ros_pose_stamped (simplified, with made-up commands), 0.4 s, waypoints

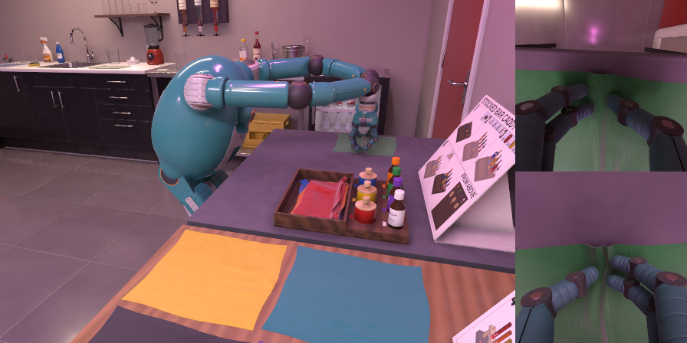R 616 32 16, -1 0 -100, -100 1 1, 10, tips 0 -11 143, 12 19 146, -12 13 145. L 611 224 17, -1 0 -100, 100 0 -1, 17, tips 0 15 145, 12 -23 146, -12 -15 146. Base. Camera 660 -1370 485, -30 87 -38, 95 31 -2
right_pose: {position: {x: 0.6159, y: 0.0321, z: 0.0165}, orientation: {x: 0.703, y: -0.711, z: -0.004, w: 0.004}}
right_gripper: {position: 0.0102}
right_thumb: {thumb_x: 0.0000, thumb_y: -0.0113, thumb_z: 0.1432}
right_index: {index_x: 0.0115, index_y: 0.0189, index_z: 0.1462}
right_middle: {middle_x: -0.0115, middle_y: 0.0132, middle_z: 0.1452}
left_pose: {position: {x: 0.6110, y: 0.2243, z: 0.0166}, orientation: {x: -0.706, y: -0.708, z: 0.006, w: 0.003}}
left_gripper: {position: 0.0168}
left_thumb: {thumb_x: 0.0000, thumb_y: 0.0150, thumb_z: 0.1448}
left_index: {index_x: 0.0115, index_y: -0.0227, index_z: 0.1463}
left_middle: {middle_x: -0.0115, middle_y: -0.0151, middle_z: 0.1463}
base: {forward: 0.0000, left: 0.0000, turn_left: 0.000}

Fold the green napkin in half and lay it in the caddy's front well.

right_pose: {position: {x: 0.6183, y: 0.0321, z: 0.0144}, orientation: {x: 0.703, y: -0.711, z: -0.002, w: 0.002}}
right_gripper: {position: 0.0020}
right_thumb: {thumb_x: 0.0000, thumb_y: -0.0085, thumb_z: 0.1433}
right_index: {index_x: 0.0115, index_y: 0.0103, index_z: 0.1450}
right_middle: {middle_x: -0.0115, middle_y: 0.0102, middle_z: 0.1452}
left_pose: {position: {x: 0.6125, y: 0.2246, z: 0.0147}, orientation: {x: -0.706, y: -0.708, z: 0.005, w: 0.001}}
left_gripper: {position: 0.0034}
left_thumb: {thumb_x: 0.0000, thumb_y: 0.0082, thumb_z: 0.1429}
left_index: {index_x: 0.0115, index_y: -0.0155, index_z: 0.1447}
left_middle: {middle_x: -0.0115, middle_y: -0.0093, middle_z: 0.1446}
